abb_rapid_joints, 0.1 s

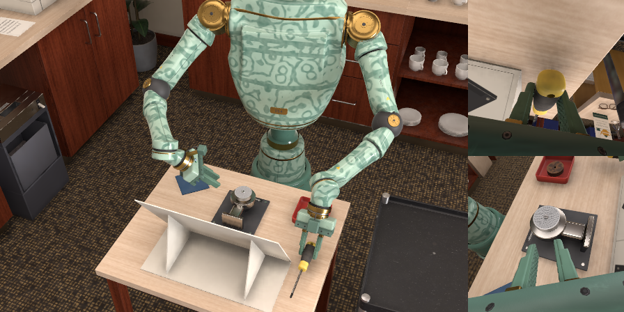R joints 42 36 -46 80 125 -100 129, 437 -155 138, -22 66 -71, 95 31 -1, 24. L joints 50 26 -69 69 51 -59 -125, 595 169 50, 52 -10 -85, 18 98 -1, 32. Torso joints 457. Base. Camera 1627 203 1342, -73 -18 -66, -22 97 -2
T_ROB_R: MoveAbsJ [41.6,36.2,-46.0,80.3,125.5,-100.2,128.5], vmax, fine, tool0;
T_ROB_R: g_MoveTo 24.0;
T_ROB_L: MoveAbsJ [50.4,25.6,-69.3,69.0,50.6,-58.6,-124.9], vmax, fine, tool0;
T_ROB_L: g_MoveTo 32.1;
Set_torso [457.1];
Set_base [0.0,0.0,0.0];

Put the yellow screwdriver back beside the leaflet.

T_ROB_L: MoveAbsJ [49.6,23.7,-69.8,64.6,48.9,-54.5,-126.3], vmax, fine, tool0;
T_ROB_L: g_MoveTo 0.4;
Set_base [0.0,0.1,0.0];
